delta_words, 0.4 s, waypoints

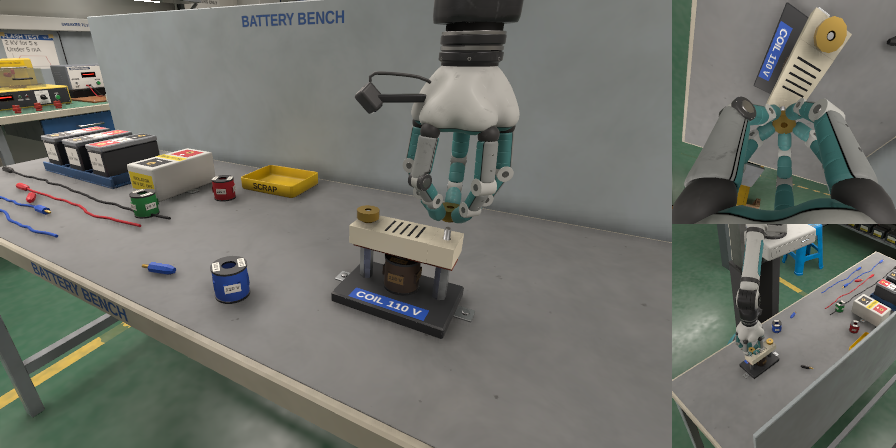R 131 166 404, 0 100 0, 83 0 56, 23, tips 0 -20 146, 18 -7 145, 11 16 145, -11 16 145, -18 -6 146. Base. Camera 1128, 0 42 91, 100 1 0

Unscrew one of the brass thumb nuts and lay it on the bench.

R right 8 down 9 away 64 cw 22 close 23t500513493i483507490m490484489r509485491l518506489 B500500500
